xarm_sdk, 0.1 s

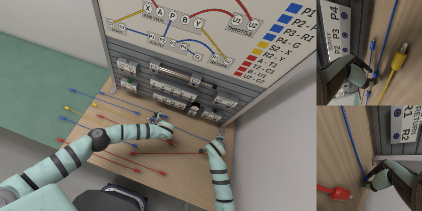R 603 -451 12, -1 -57 -82, 100 -3 1, 2, tips 12 30 104, 13 51 106, 5 38 53. L 616 -34 19, 4 57 -82, -100 5 -1, 10, tips 12 -23 104, 13 -56 105, 5 -37 62. Base. Camera 257 -95 809, 50 6 -86, 31 -94 11
right.set_servo_cartesian([602.8, -450.8, 12.0, 179.3, 35.0, 87.9])
right.set_gripper_position(16)
right.move_thumb(12.2, 30.4, 104.4)
right.move_index(13.4, 51.1, 105.6)
right.move_middle(5.4, 37.9, 53.1)
left.set_servo_cartesian([616.2, -34.2, 18.8, -179.3, 34.7, -92.3])
left.set_gripper_position(107)
left.move_thumb(12.4, -23.3, 104.3)
left.move_index(12.9, -55.6, 105.2)
left.move_middle(5.1, -36.5, 61.6)
base.move(0.0, 0.0, 0.0)

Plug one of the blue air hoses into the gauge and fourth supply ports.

right.set_servo_cartesian([602.6, -450.7, 10.0, 179.6, 34.9, 88.1])
right.set_gripper_position(0)
right.move_thumb(14.2, 45.2, 98.8)
right.move_index(15.9, 35.5, 99.9)
right.move_middle(5.4, 37.9, 52.9)
left.set_servo_cartesian([616.4, -34.0, 17.8, -179.3, 34.8, -91.3])
left.set_gripper_position(108)
left.move_thumb(11.9, -24.0, 104.5)
left.move_index(12.7, -55.5, 105.1)
left.move_middle(5.1, -36.6, 61.8)
